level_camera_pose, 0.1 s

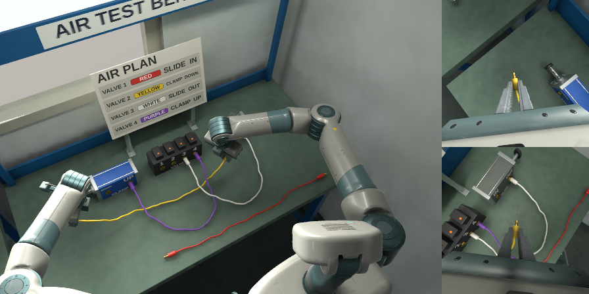R 88 1220 798, 14 96 23, 84 1 -55, 14. L -429 1220 526, -27 96 0, 0 0 100, 14. Base. Camera 2235, 4 82 57, 100 -5 0
R522805449514596523584501445014 L393805382473596500500500600014 B500500500

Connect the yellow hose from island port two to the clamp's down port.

R515802446510596525593500462000 L399802384474596505519500598000
